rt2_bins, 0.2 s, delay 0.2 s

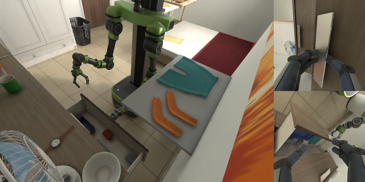R 557 -133 633, 12 70 -71, -79 50 35, 66, tips 0 -42 145, 12 41 147, -12 41 147. L 557 237 497, 97 2 24, 24 1 -97, 9, tips 0 17 145, 12 -9 145, -12 -9 145. Base. Camera 923 741 1487, -55 -41 -73, -65 75 7

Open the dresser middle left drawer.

0 128 128 128 128 128 128 122 128 128 128 128 128 128 128 128 128 128 128 128 128 128 128 255 128 128 128 128 128 128 128 128 128 128 128 128
